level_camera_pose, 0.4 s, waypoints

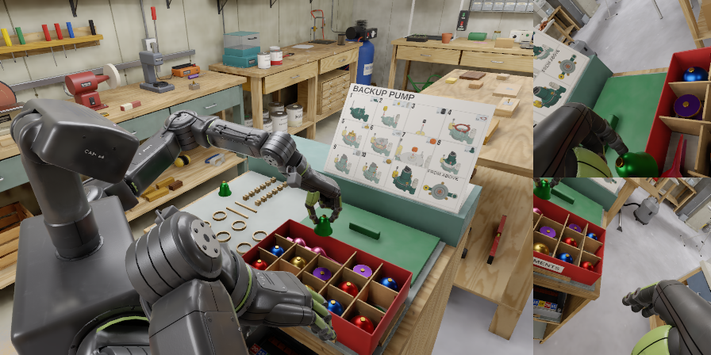R -2 407 304, 0 100 0, 87 0 49, 96, tips 15 -12 123, 21 106 124, 4 106 125, -13 107 122, -28 104 102. L 127 527 730, 3 100 1, -99 3 -10, 12, tips 15 -28 124, 15 -66 125, 7 -45 64, -10 -42 58, -22 -41 52. Base. Camera 1531, -1 48 87, 100 3 0
R499602326500600500587500549096t500500500i500500500m500500500r500500500l500500500 L532632432503600501401503490012t500500500i500500500m500500500r500500500l500500500 B500500500

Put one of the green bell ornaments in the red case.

L548632399503600500401503490000t500493499i501507498
